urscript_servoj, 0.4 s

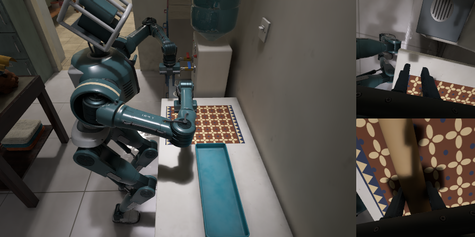R joints 79 18 -90 105 -101 90 -2, 380 -7 19, 0 0 -100, 100 -1 0, 41. L joints 109 65 -106 138 96 -85 -18, 308 223 105, 1 0 -100, 100 0 1, 24. Torso joints 317. Base. Camera 312 -829 752, 3 75 -66, 100 -4 0
servoj([1.3727, 0.3103, -1.5663, 1.8321, -1.7673, 1.5693, -0.0374]) # right
rq_move(160) # right
servoj([1.9056, 1.1282, -1.8424, 2.4066, 1.6799, -1.4851, -0.3131]) # left
rq_move(200) # left
set_torso([0.317])
set_base([0.000, 0.000, 0.0000])

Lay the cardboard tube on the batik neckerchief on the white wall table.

servoj([1.3695, 0.3102, -1.5690, 1.8324, -1.7710, 1.5664, -0.0367]) # right
rq_move(123) # right
